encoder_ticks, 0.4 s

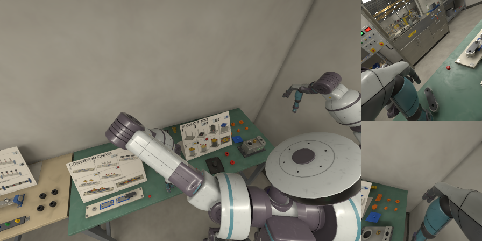R joints 109 57 -53 113 -107 100 -132, 667 -276 1340, 0 0 -100, 100 0 0, 119, tips 21 -14 152, 30 130 154, 6 130 155. L joints -12 126 -15 131 -64 60 31, 284 460 915, 0 1 -100, 100 7 0, 60, tips 22 -3 153, 22 -113 155, 8 -54 93. Torso joints 496. Base. Camera -167 371 2012, 68 3 -73, 6 -100 1
3287,2696,1448,3335,826,3191,544,119,21,-14,152,30,130,154,6,130,155,1914,3479,1883,3536,1319,2732,2400,60,22,-3,153,22,-113,155,8,-54,93,496,0,0,2048

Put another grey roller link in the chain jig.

3287,2697,1449,3335,826,3190,543,119,21,-14,152,30,130,154,6,130,155,1863,3458,1899,3506,1297,2719,2400,60,22,-3,153,22,-113,155,8,-54,93,496,0,0,2048
